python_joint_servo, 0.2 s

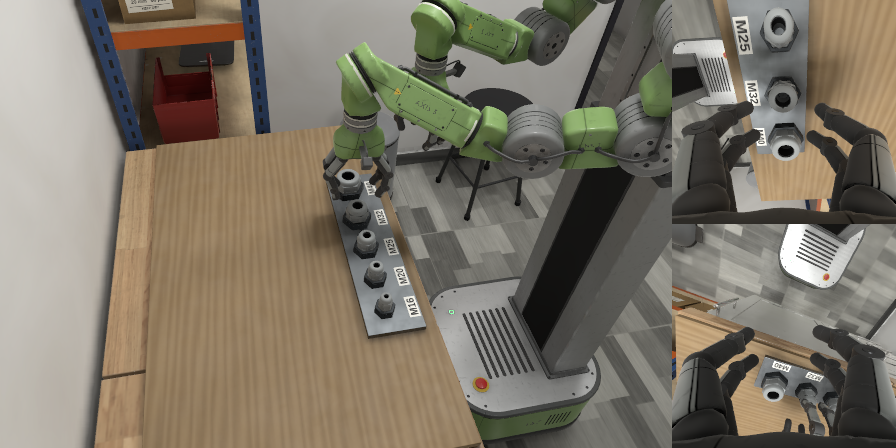R joints -20 -55 94 79 107 162 14, 349 -101 133, 0 0 -100, -39 92 0, 65, tips 18 -40 147, 18 40 147, -18 40 147, -18 -40 147. L joints -24 2 60 51 60 -149 -100, 511 9 101, 1 0 -100, 100 -8 1, 68, tips 18 42 147, 18 -42 147, -18 -37 146, -18 37 146. Torso joints 763. Base. Camera 709 789 832, -14 -68 -72, -98 19 1
right.servo_j([-0.346, -0.954, 1.636, 1.375, 1.871, 2.834, 0.243])
right.gripper.move(0.065)
right.move_thumb(0.018, -0.040, 0.147)
right.move_index(0.018, 0.040, 0.147)
right.move_middle(-0.018, 0.040, 0.147)
right.move_ring(-0.018, -0.040, 0.147)
left.servo_j([-0.418, 0.041, 1.052, 0.885, 1.049, -2.592, -1.745])
left.gripper.move(0.068)
left.move_thumb(0.018, 0.042, 0.147)
left.move_index(0.018, -0.042, 0.147)
left.move_middle(-0.018, -0.037, 0.146)
left.move_ring(-0.018, 0.037, 0.146)
torso.move(0.763)
base.move(0.000, 0.000, 0.000)

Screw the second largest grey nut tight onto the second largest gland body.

right.servo_j([-0.346, -0.953, 1.636, 1.374, 1.871, 2.834, 0.243])
right.move_thumb(0.018, -0.041, 0.147)
right.move_middle(-0.018, 0.041, 0.147)
left.servo_j([-0.418, 0.041, 1.165, 0.802, 1.120, -2.677, -1.674])
left.gripper.move(0.070)
left.move_thumb(0.018, 0.043, 0.147)
left.move_index(0.018, -0.043, 0.147)
left.move_middle(-0.018, -0.043, 0.147)
left.move_ring(-0.018, 0.042, 0.146)
